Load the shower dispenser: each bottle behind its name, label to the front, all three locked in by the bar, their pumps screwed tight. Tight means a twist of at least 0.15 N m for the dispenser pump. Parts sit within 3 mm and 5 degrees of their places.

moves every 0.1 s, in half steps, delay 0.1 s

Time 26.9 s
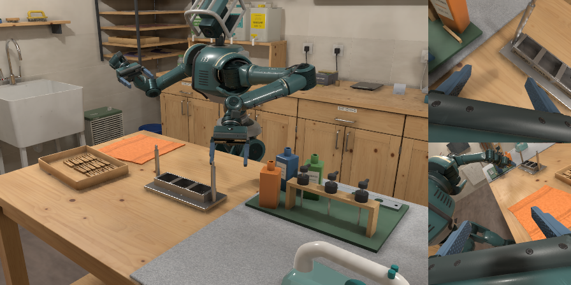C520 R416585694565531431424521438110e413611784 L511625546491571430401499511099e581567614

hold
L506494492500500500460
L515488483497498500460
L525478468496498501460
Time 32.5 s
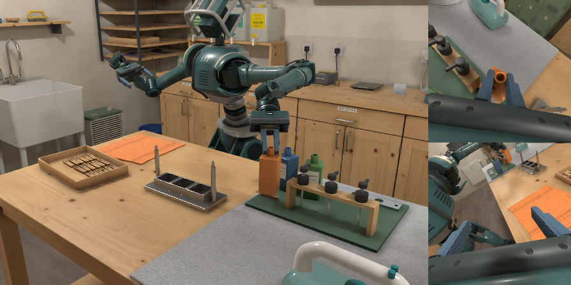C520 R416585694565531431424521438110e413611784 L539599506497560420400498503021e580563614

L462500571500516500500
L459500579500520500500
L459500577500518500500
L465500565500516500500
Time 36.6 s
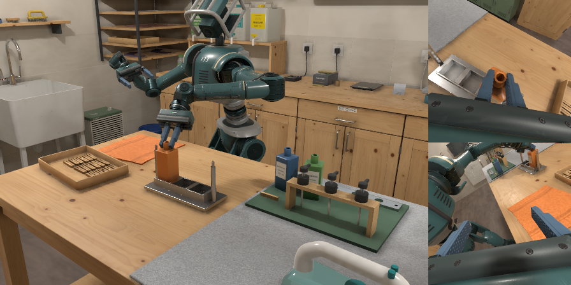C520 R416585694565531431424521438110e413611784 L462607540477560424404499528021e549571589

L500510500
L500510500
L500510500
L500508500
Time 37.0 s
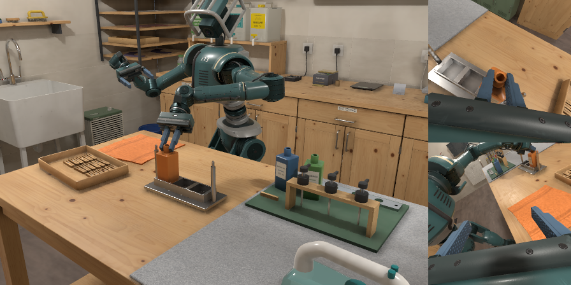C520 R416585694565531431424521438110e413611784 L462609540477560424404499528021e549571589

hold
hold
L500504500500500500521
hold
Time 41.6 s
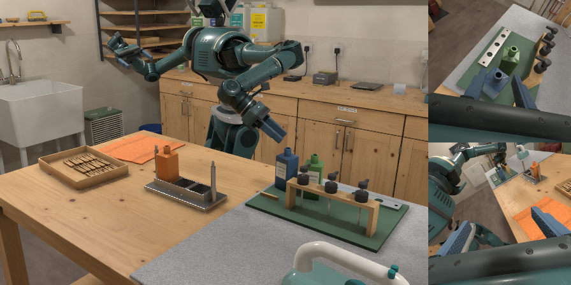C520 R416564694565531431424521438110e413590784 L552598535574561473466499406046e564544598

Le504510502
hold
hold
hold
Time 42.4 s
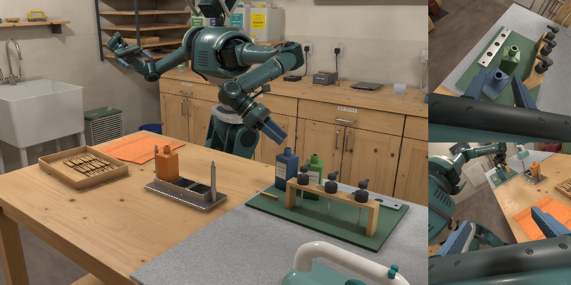C520 R416564694565531431424521438110e413590784 L553600535574561473466499406046e565546598

L520538492
L514528495
L509518497
L504508499
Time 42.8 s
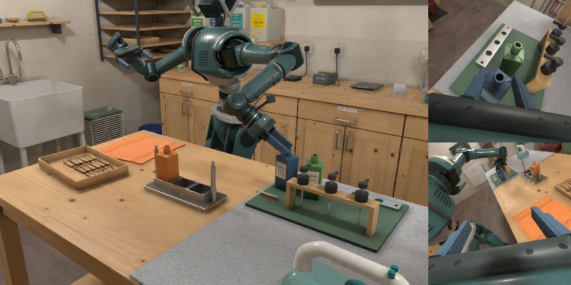C520 R416564694565531431424521438110e413589784 L557608533575560473466499406046e564546597

L501502499
hold
L500500500500500500466
hold
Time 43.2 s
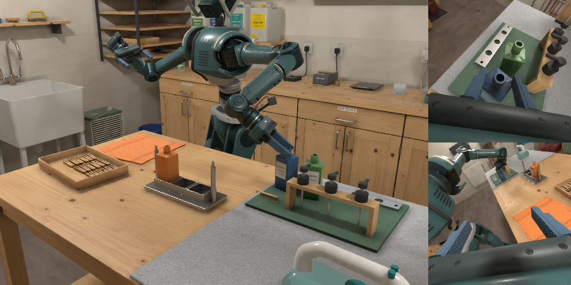C520 R416564694565531431424521438110e413589784 L557609533575560473466499406046e563546597

hold
hold
hold
hold
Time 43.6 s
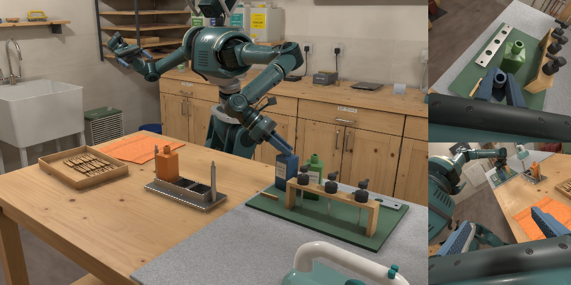C520 R416564694565531431424521438110e413589784 L557609533575560473466499406022e563546597

L500496500
L500486500
L500472500
L500458500500500500500
L500456500
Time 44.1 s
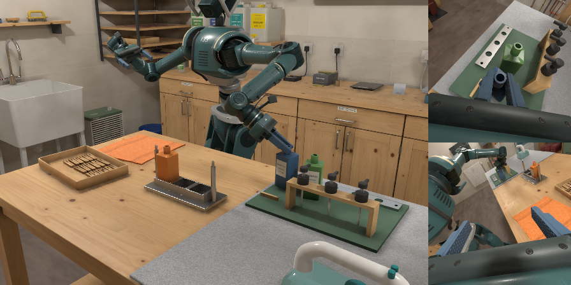C520 R416564694565531431424521438110e413590784 L557606533575561473466499406022e564545598

L500464500
L499478501
L499490501
L500496500
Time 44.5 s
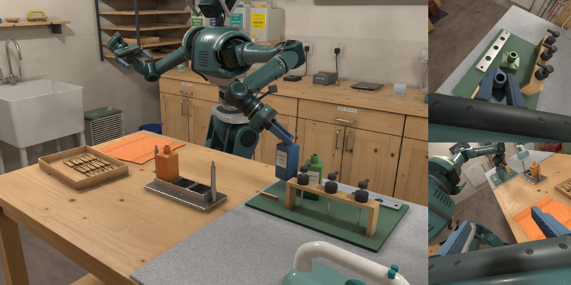C520 R416564694565531431424521438110e413589784 L557599533575561473466499406022e566544599

hold
hold
L490492498500510500500
L479482495500520500500
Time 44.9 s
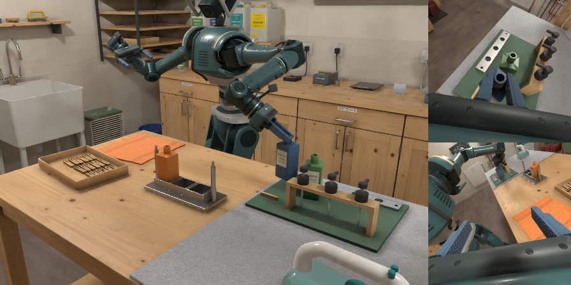C520 R416564694565531431424521438110e413589784 L557599533574561472466499406022e566544599

L463468493500536500500
L449456490500552500500
L434450488500568500500e533486532
L424448486500576500500e540490539
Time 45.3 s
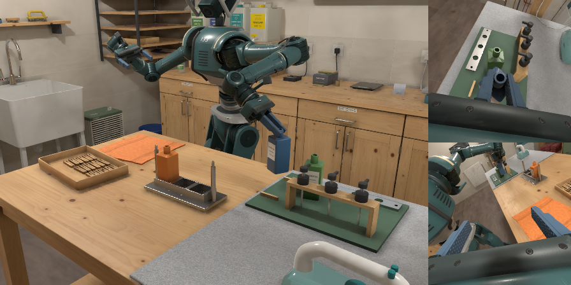C520 R416564694565531431424521438110e413589784 L549592531562561451439499421022e570542603

L417450487499580499500
L414456487499582499500
L413466489500582500500
L411474493500582500500
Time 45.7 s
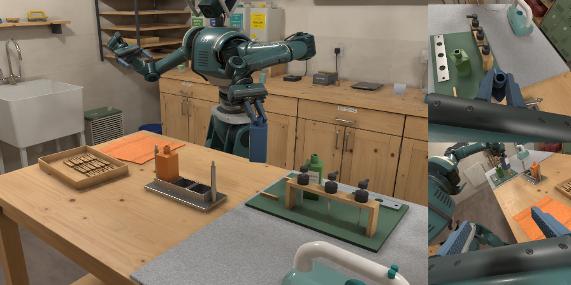C520 R416564694565531431424521438110e413590784 L531582528525560424405499468022e577539611

L411482496500584500500e522498529
L414490499500582500500e514496520
L418498500500578500500e507494510
L422504502500574500500
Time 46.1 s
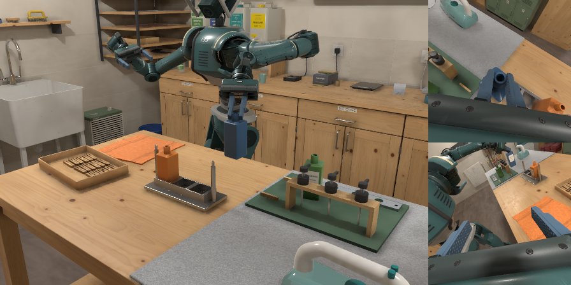C520 R416564694565531431424521438110e413590784 L513579527478560423404500527022e582538617

L432510504501568501500
L442512502501558501500e486508480
L446512501499552501500e489546474
L445520503499556501500e487570468
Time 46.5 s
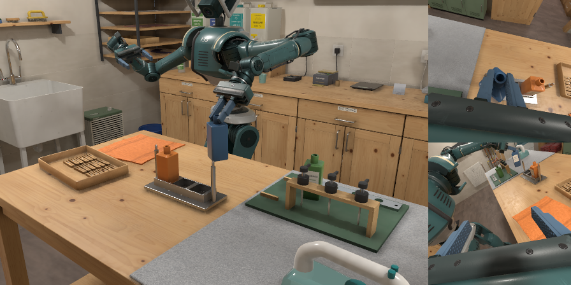C520 R416564694565531431424521438110e413590784 L499582528446560441426499567022e580536614

L440528507500562500500e474580458
L436534508500566500500e456574451
L430544511499572499500
L432554512497574500500
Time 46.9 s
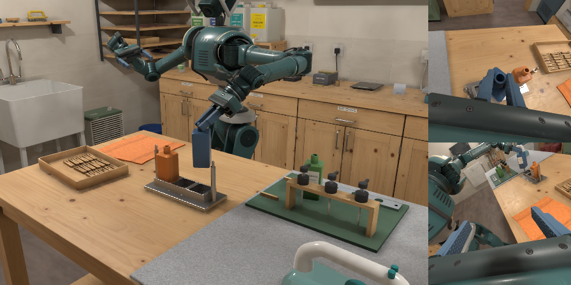C520 R416564694565531431424521438110e413589785 L486588529425560471463498593022e574552606

L440550512499566501500
L457546510499550501500
L473534506497532500500
L486524502497518500500
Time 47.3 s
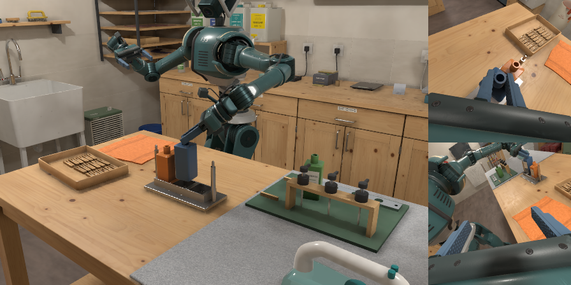C520 R416564694565531431424521438110e413590784 L475599531420559505505499600022e557555593

hold
hold
hold
hold
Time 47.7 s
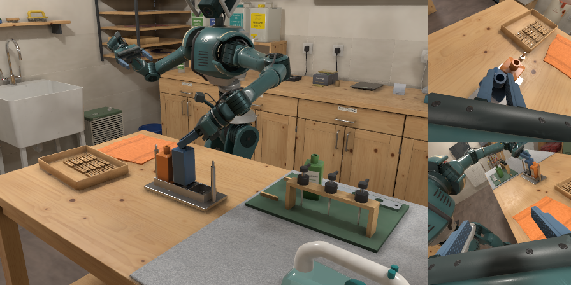C520 R416564694565531431424521438110e413590784 L474601531420559509510500599022e553555591

L501500501
L500504503
L500508503501502501500
L500510503
L499510501
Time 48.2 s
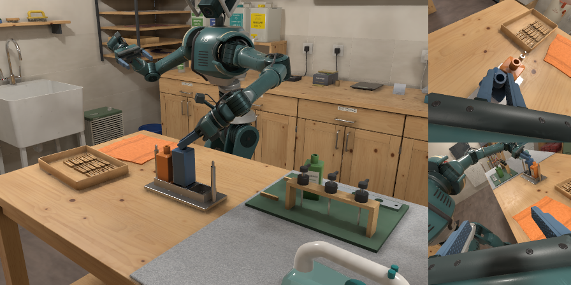C520 R416564694565531431424521438110e413590784 L474602532420559509511499599022e553555591

L499510501
L501510501
L501510501
L501510501
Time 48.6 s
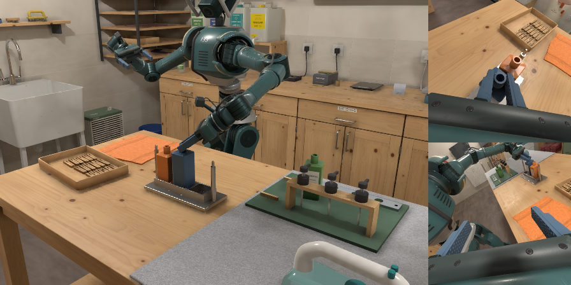C520 R416564694565531431424521438110e413590784 L473605532420559510511499599022e552555591

L500510500
L500510500
L500510500
L501510499
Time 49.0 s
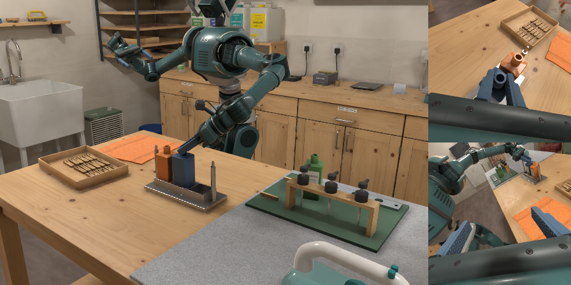C520 R416564694565531431424521438110e413590784 L473607532420559510511499599022e551555590

L500510500
L501510501
L501506501
hold
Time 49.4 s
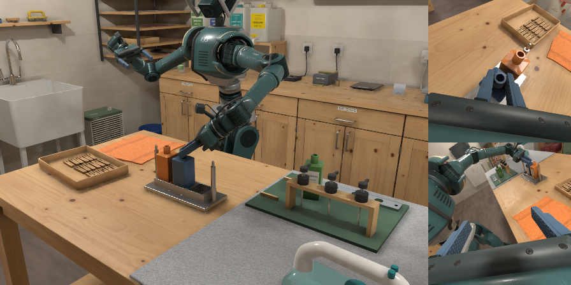C520 R416564694565531431424521438110e413590784 L473609532419559509511499599022e551554590

hold
L500500500500500500500
hold
hold
hold
L500498500
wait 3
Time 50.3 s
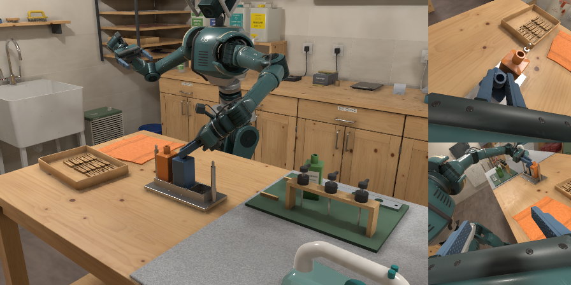C520 R416564694565531431424521438110e413590784 L473609532419558509511499599022e551554590

hold
L500500500500500500521
hold
hold
hold
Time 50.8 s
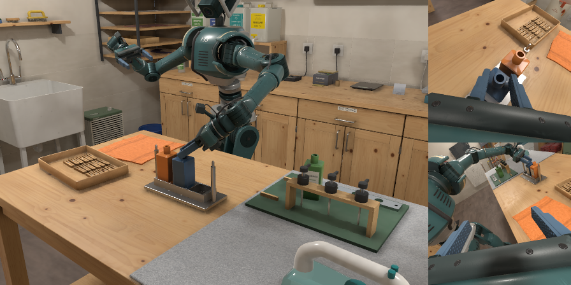C520 R416564694565531431424521438110e413590784 L473609532419558509511499599040e551554590

hold
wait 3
L501492499
L504482499500496497500
L513468496500486494500
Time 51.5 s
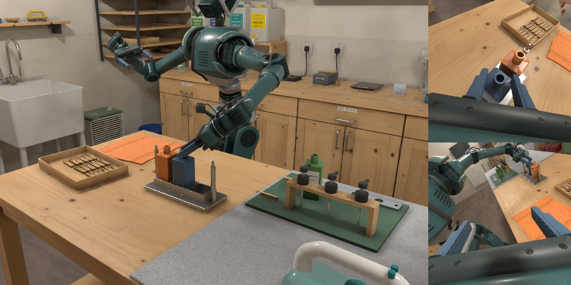C520 R416564694565531431424521438110e413590784 L474608532420559509511499599043e551554590

L527456491502472493500
L549454485502452490500
L566456479502436487503
L578462478502426487500
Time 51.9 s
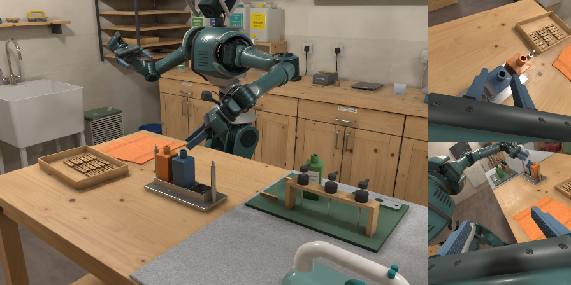C520 R416564694565531431424521438110e413590784 L481600530424564489485498599043e561555596

L583470477503420486500
L584478479505420490500e540430542
L578482481506424495500e523430533
L580486483504426496500e511434526
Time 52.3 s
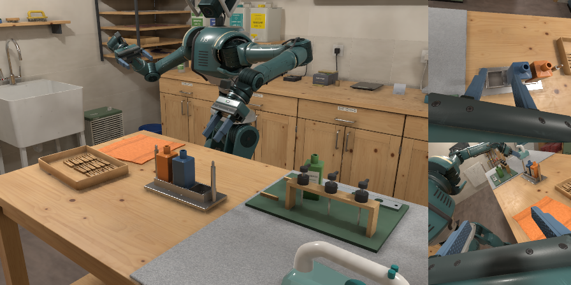C520 R416564694565531431424521438110e413590784 L499594525446571454434500575046e574543606

L578490484504428496500e504448519
L580490486501426499500e502468514
L588492483500420500500e503486509
L598496485499412501500e500498500
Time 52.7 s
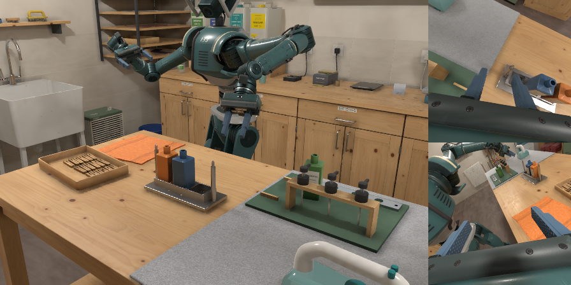C520 R416564694565531431424521438110e413590784 L515591522478573435405500532046e576533611

L602500486496408501500
L604506491493408498500
L605510492492408497500
L603514493490408495500
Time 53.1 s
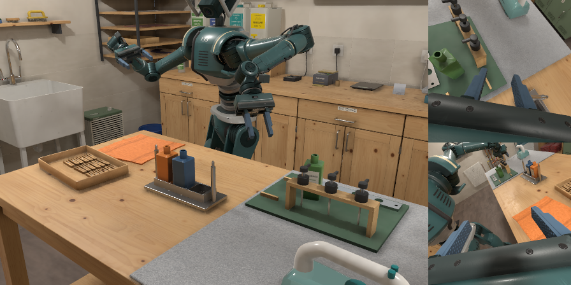C520 R416564694565531431424521438110e413589784 L537592520522571433405500468046e574532609

L603518496489408491500
L602522500488410487500
L590524503489418486500
L576522505492428486500
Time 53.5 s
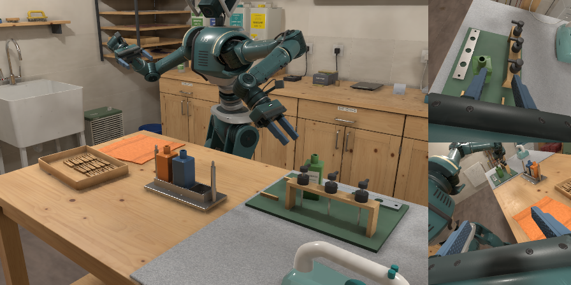C520 R416564694565531431424521438110e413589785 L558595519564563456444499417046e566536601

L555518506496446487500
L535512505497464491500
L518506505499480496500
L507502502
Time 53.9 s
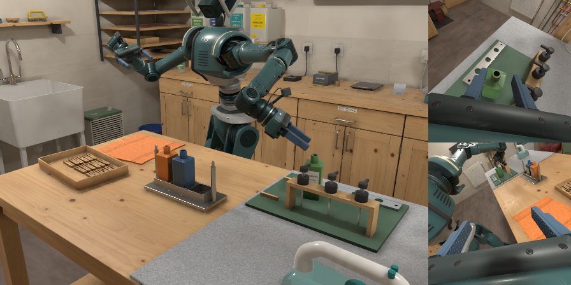C520 R416564694565531431424521438110e413589785 L568598520580556479475499403046e557542594

hold
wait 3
L500502500
hold
hold
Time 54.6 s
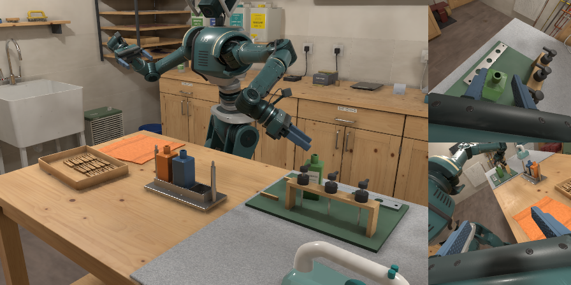C520 R416564694565531431424521438110e413589784 L568598520580556480477499403046e556543593

hold
L504510499
L511520498
L519532496501498501500
L524540497
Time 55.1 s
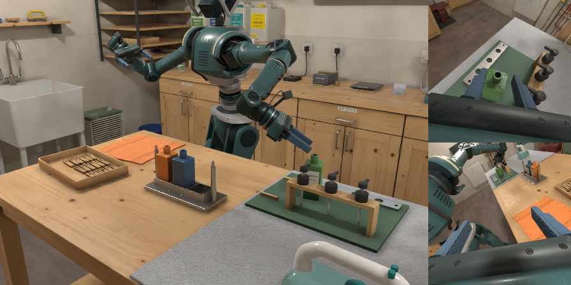C520 R416564694565531431424521438110e413589784 L570601520581556480477499403046e556543593

L521536496
L516526496
L509514497
L504508499
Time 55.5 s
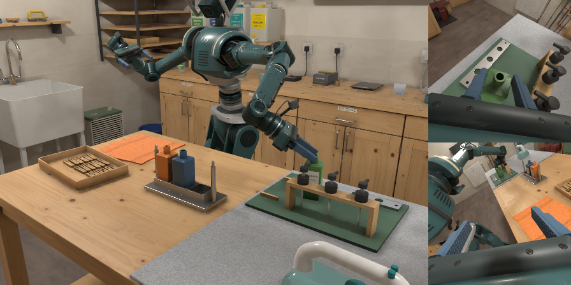C520 R416564694565531431424521438110e413589784 L574608519580557481478500403046e554545592

hold
hold
L500500500500500500467
hold
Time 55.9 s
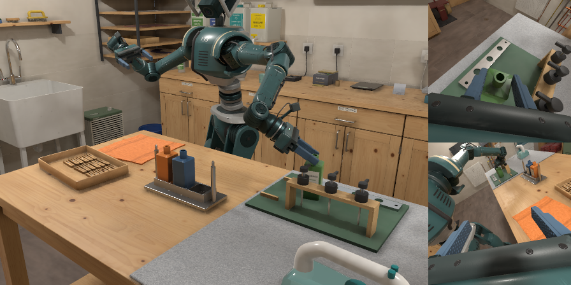C520 R416564694565531431424521438110e413589784 L574609519580557481478500403046e554545592

hold
hold
hold
hold
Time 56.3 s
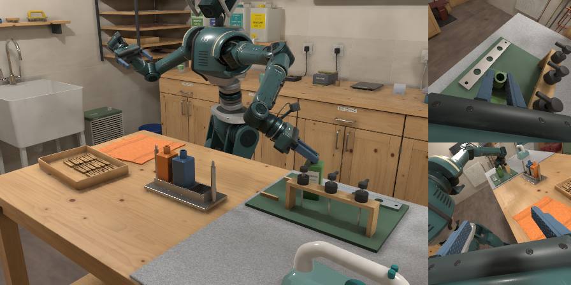C520 R416564694565531431424521438110e413589784 L574609519580557481478499403022e554545592

hold
L500492500
L500480500
L500462500
L499454501e518494510
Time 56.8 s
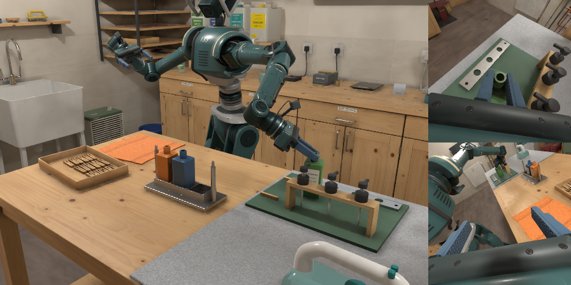C520 R416564694565531431424521438110e413589784 L574606518580557481478500403021e555545592

L501458501
L501472501
L500484500
hold
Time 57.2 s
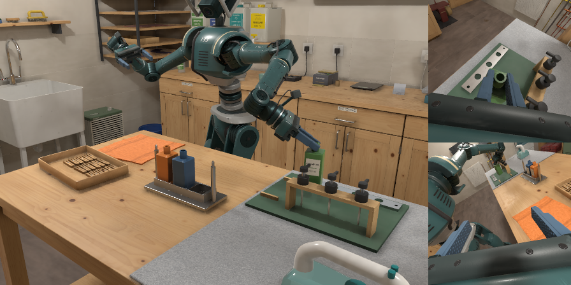C520 R416564694565531431424521438110e413590784 L574599519580557481478500403021e558543594

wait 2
B499501500
B498504500
B495508500
B493513500
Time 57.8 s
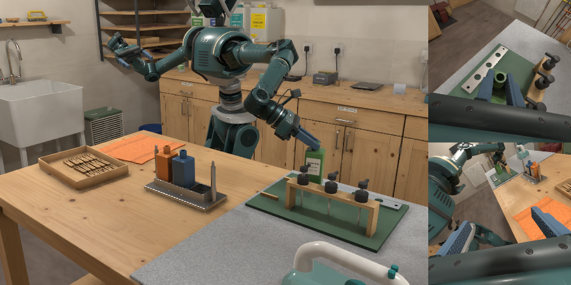C520 R417564694565531431424521438110e414590784 L575599518580557481478500403021e558543594

B490517500
B488521500
B485525500
B483528501
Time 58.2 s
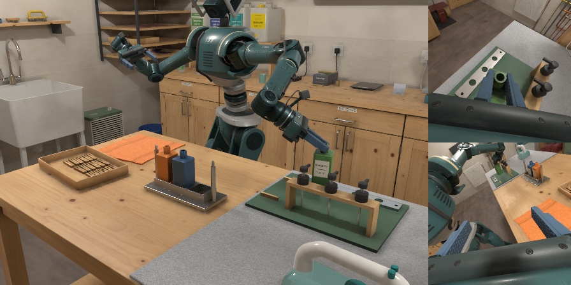C520 R423564689565531431424521438110e420590779 L581599513580557481478500403021e564543589

B482531501
B481534500
B479536500
B478537500
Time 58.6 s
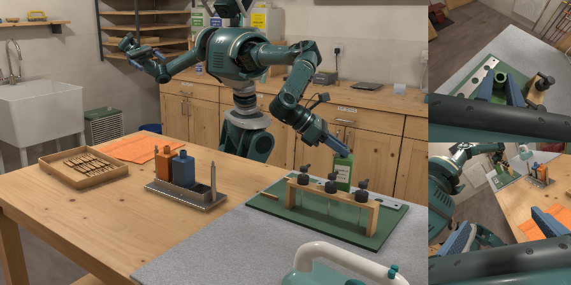C520 R434564679565531431424521438110e431590770 L593599504580557481478500403021e576543579

B477538501
B477539501
B477540501
B478539500
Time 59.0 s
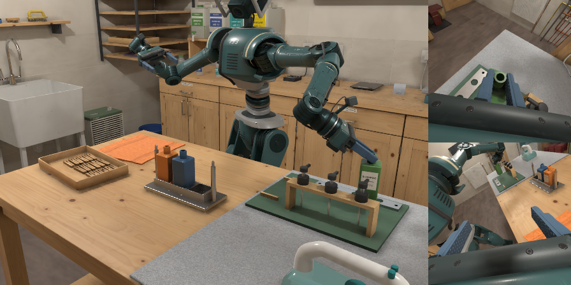C520 R449564668565531431424521438110e446590758 L608599493580557482478500402021e591543568

B478538500
B479536500
B480534500
B482532500
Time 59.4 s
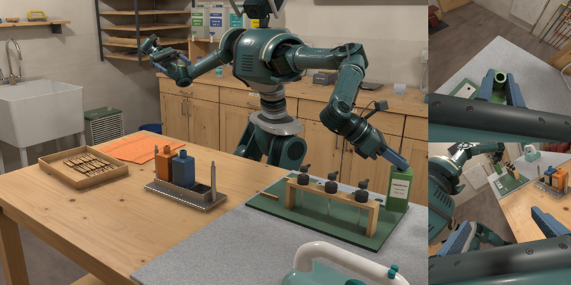C520 R464564656565531431424521438110e460590746 L622599481580557482478500402021e605543556

B483529501
B485525501
B487522500
B490518500
